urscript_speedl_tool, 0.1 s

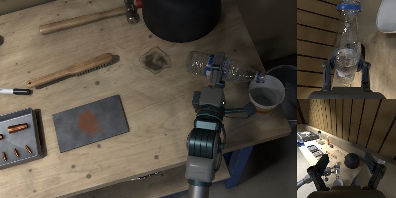R 330 527 424, -82 7 57, 56 -11 82, 96. L 97 914 508, 25 2 97, 17 98 -7, 55. Camera 1066, -9 91 41, 100 10 0

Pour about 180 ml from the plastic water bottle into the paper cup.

speedl(in_tool([0.000, 0.000, 0.000, 0.00, 0.00, 0.00]), a=5) # right
rq_move(0) # right
speedl(in_tool([-0.013, -0.002, -0.011, -0.07, -0.01, -0.31]), a=5) # left
rq_move(117) # left
